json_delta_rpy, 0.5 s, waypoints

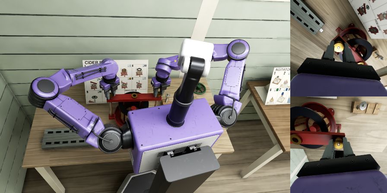R 379 -78 278, 0 0 -100, 7 -100 0, 29. L 421 188 278, 0 0 -100, 46 -89 0, 29. Base. Camera -317 287 1198, 58 -24 -78, -27 -96 9

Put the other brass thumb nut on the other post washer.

{"right": {"position": {"x": -1.0, "y": 0.1, "z": -2.0}, "rotation": {"roll": 0.0, "pitch": -0.3, "yaw": -71.6}, "grip": 0.20}, "left": {"position": {"x": 0.2, "y": 0.7, "z": -0.8}, "rotation": {"roll": -0.1, "pitch": 0.2, "yaw": -67.2}, "grip": 0.22}}
